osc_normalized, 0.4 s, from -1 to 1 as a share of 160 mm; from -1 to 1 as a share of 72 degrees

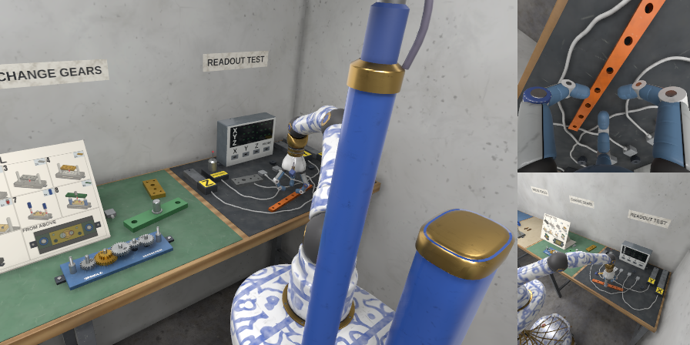R 536 -372 34, 0 0 -100, 98 20 0, 44, tips 0 -30 133, 26 15 133, -26 14 133. Base. Camera -287 501 704, 68 -58 -45, -62 -78 7

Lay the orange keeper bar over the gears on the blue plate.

[-0.001, -0.003, -0.216, 0.000, 0.000, 0.000, 0.32, 0.000, 0.000, 0.000, 0.000, 0.000, 0.000, 0.000, 0.000, 0.000, 0.000, 0.000, 0.000]
